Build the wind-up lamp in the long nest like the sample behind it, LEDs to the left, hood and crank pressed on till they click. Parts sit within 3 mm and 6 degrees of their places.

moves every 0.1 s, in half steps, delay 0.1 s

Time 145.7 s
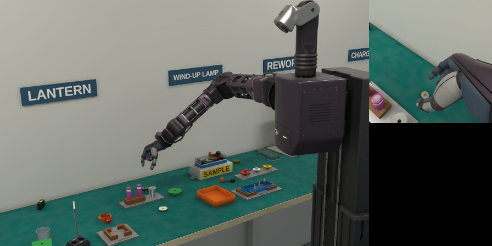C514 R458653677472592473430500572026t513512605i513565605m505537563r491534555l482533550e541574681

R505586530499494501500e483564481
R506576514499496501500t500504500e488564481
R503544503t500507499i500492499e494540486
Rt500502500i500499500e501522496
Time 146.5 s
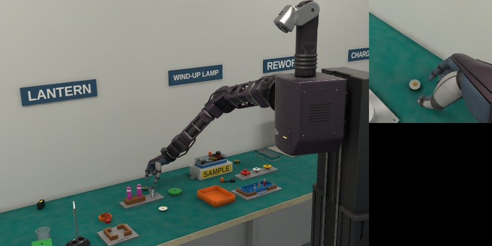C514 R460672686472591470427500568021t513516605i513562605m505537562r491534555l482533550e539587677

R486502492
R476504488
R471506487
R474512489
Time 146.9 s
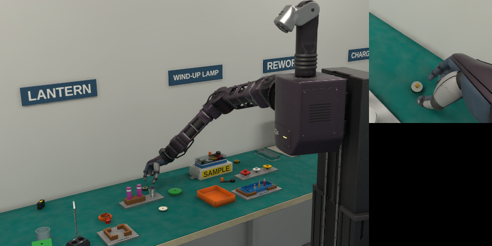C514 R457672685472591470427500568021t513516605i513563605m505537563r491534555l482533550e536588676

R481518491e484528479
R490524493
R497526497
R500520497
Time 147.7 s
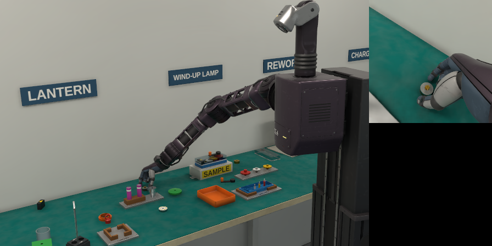C514 R453679683472591470427500568021t513516605i513563605m505537563r491534555l482533550e532595670

hold
Rt500506500i499496500
Rt500512500i500488500
Rt500509500i500490500
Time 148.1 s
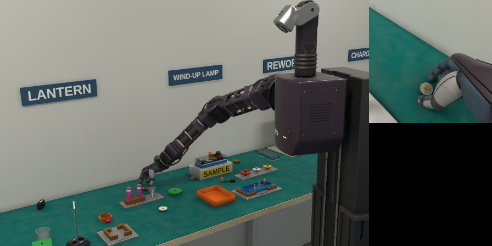C514 R453679683472591470427500568018t513518605i513561605m505537563r491534555l482533550e532595670

Rt501506499i501495499m500500499
Rt501510497i501492497m500500497r500500498l500500498
Rt501513496i501489496
Ri501489497m500500497r500500497
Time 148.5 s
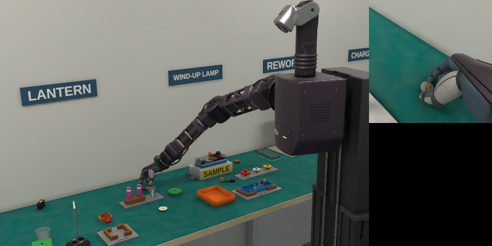C514 R453679683472591470427500568010t513524604i513556605m505537561r491534555l482533549e532595670

R503486497i502488497m500500497l501500498
R503470497r500500498
R501448499m500500497r500500498l501500498
R501434499
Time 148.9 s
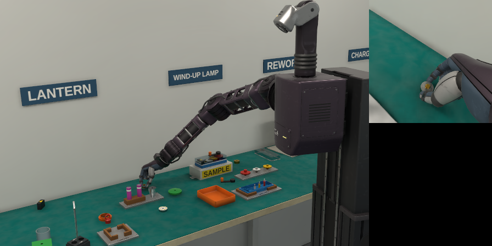C514 R453676683472591470427500568009t513525604i513556605m505537558r491534552l483533547e533593671

R503430497m500500497r500500498l500500498
R504434496
R504456496
Rm500501498r500501498l500501498
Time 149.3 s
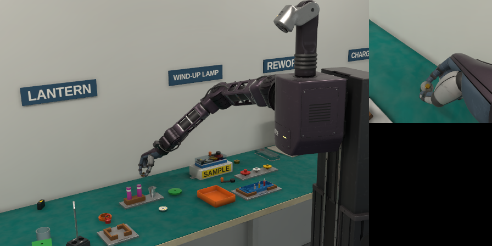C514 R453662683472591470427500568009t513525604i513556605m505537555r492534550l482533545e536583677

hold
hold
hold
Rr500501499l500501499 B498501499
B491504497
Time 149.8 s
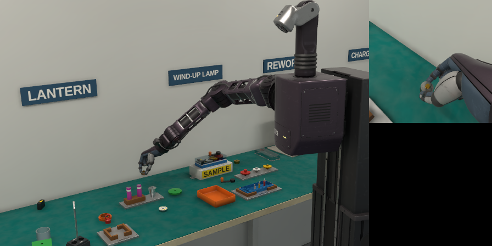C514 R453662683472591470427500568009t513525604i513556605m505538553r492535548l482534543e537581677

B480509493
B468515488
B458520484
B450524481
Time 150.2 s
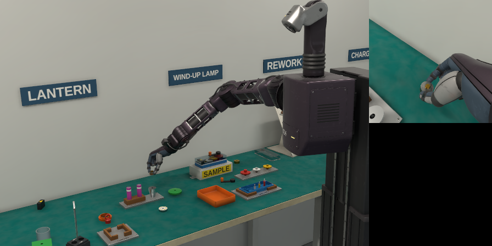C514 R465662684471591471428500570009t513525604i513556605m505538553r492536547l482535542e546581677

B444527479
B440529477
B438530477
B439530477
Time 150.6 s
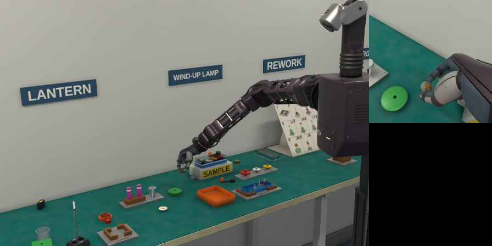C514 R497661686469591473433500574009t513525604i513556605m505538553r492536547l482535542e576581674

B442529478
B448526480
B454522483
B462518486
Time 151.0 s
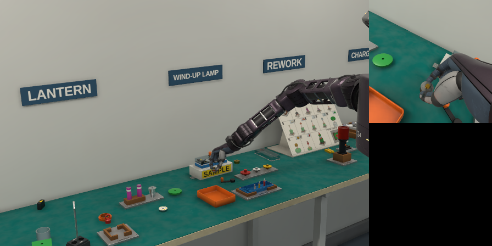C514 R530661685467591475438500578009t513525604i513556605m505538553r492536547l482535542e608582668

B473513489
B484508493
hold
hold
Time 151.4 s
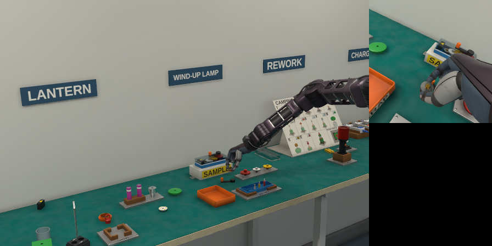C514 R544661684467591475440500580009t513525604i513556605m505538553r492536547l482535542e624582664

hold
hold
hold
R523486478500492500500
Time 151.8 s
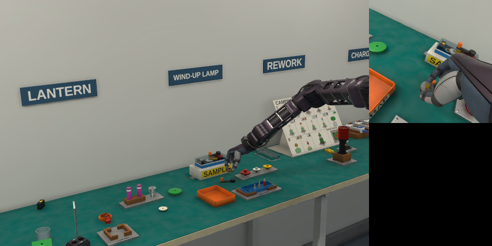C514 R543662684467591475440500580009t513525604i513556605m505538553r492536547l482535542e624582664

R544478459500482500500
R568484443500472500500
R578498436500468500500
R561512447500474500500
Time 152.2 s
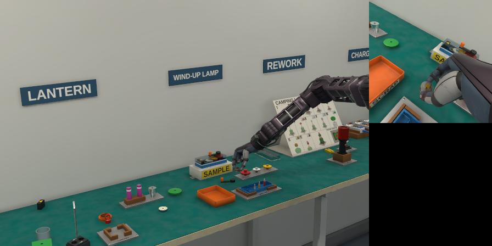C514 R555659675472591471428500569009t513525604i513556605m505538553r492536547l482535542e636577668

R533522468500482500500
R515526481499488499500
R512526484499490499500t502511497e506520497
R512524487499490501500e516530498
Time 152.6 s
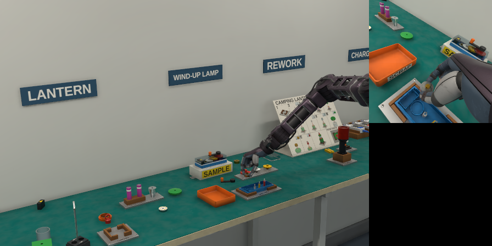C514 R559663670475591468421500562009t513525604i513556605m505538553r492536547l482535542e638577668

R517524488500490500500e516530498
R515526490500490500500e513528495
R510534490500490500500
R506544494500490500500
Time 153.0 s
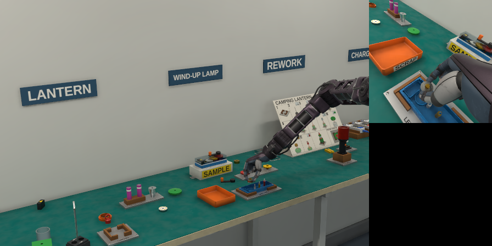C514 R562668668477591466417500556010t514524604i513556605m505538553r492536547l482535542e641583668

R501532496
R500512497
hold
hold
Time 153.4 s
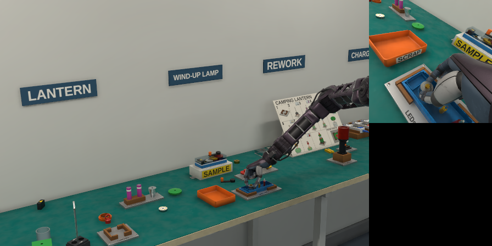C514 R563674667478591465415500553010t514524604i513556605m505538553r492536547l482535542e640588667

hold
R501500499
R501502499
R501504499
R501506499
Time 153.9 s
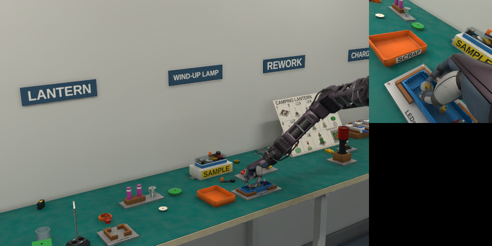C514 R563674667478591465415500553010t514524604i513556605m505538553r492536547l482535542e640588667

R501508499
R501508499
R501506496
R501506496
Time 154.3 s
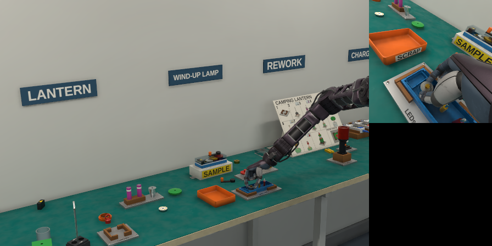C514 R563676668478591465415500553010t514524604i513556605m505538553r492536547l482535542e640590666

R500506497
R501498499
hold
hold
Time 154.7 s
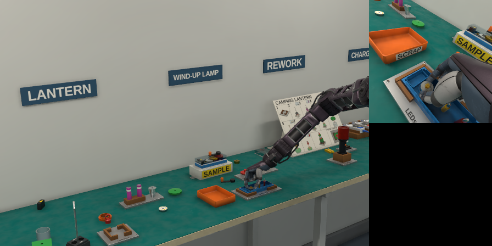C514 R563676668478591465415500553009t514525604i513556605m505538553r492536547l482535542e640590666

hold
hold
hold
R500498497t500507498i501491498
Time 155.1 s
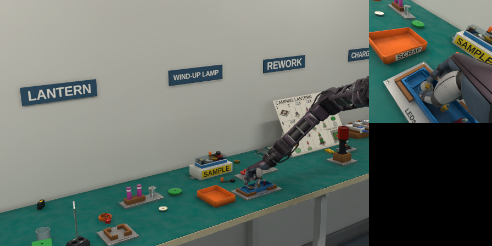C514 R563676668478591465415500553009t514525604i513556605m505538553r492536547l482535542e640590666

Rt500502500i500497500
Rt500499500i500501500
Rt500497500i500503500
Rt500497500i500503500
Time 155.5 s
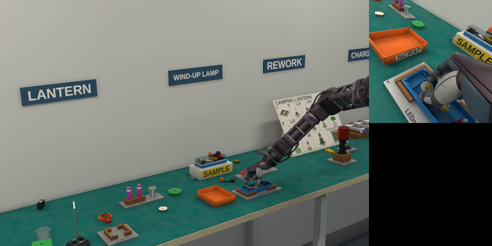C514 R563676668478591465415500553011t513524605i513558606m505538553r492536547l482535542e640590666

hold
Rt500497500i500501500
hold
Rt500496500
Rt501496500
R503496497t501495501
R503482497t501495501i501502500
R504466501500504500500
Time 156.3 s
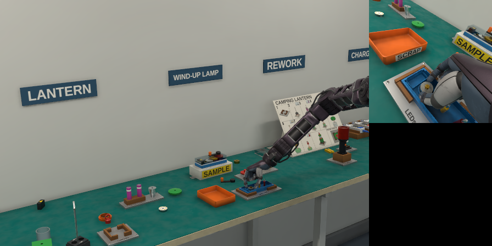C514 R563676668478591465415500553013t513523604i513559606m505538553r492536547l482535542e640590666

R510452515500516500500t500496501i500500499
R518448533500528500500t499499500i499499500m500499504r500499503l500499501e537466510
R525456549500536500500t499501500i499499500m500499506l500498504
R530470559500538500500m500499506l500499503
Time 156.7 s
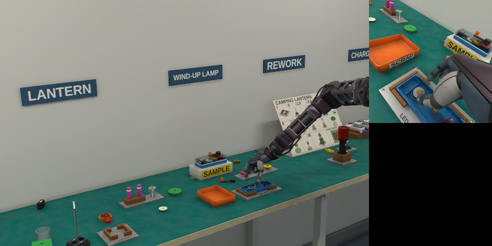C514 R564668671475591467421500561018t514518605i513560605m505538554r492536548l482535543e644583668

R529478563500538503500m500500505r500499505l501499505
R529486566501536501500m500500504e523498502
R531494566500536500500m500500502r500499504e528510499
R533496567500538500500t499500500m500500502e531518496
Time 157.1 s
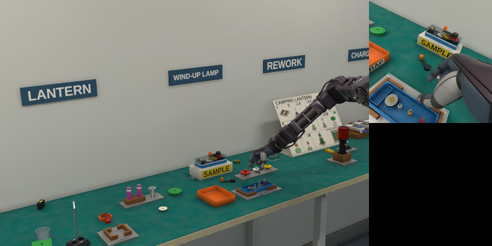C514 R570663684467591475439500579016t513519605i513560605m505536561r492534553l482533548e649579669

R533498567500538500500l500500501e534528493
R531498566501538501500l500500501e529534492
R530502564501538501500l500500501e520534491
R529504563500538500500e507528493
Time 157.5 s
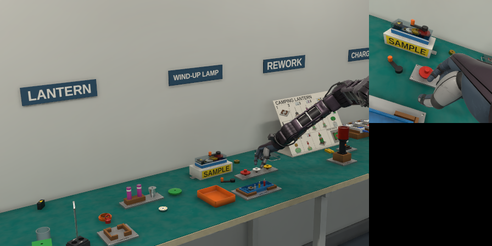C514 R576663700460591485465500594016t512519605i513560605m505536562r492533555l482533549e655586668

R529510563500536500500e498528493
R527516559500536500500
R523524549503530500500
R516528535503522500500
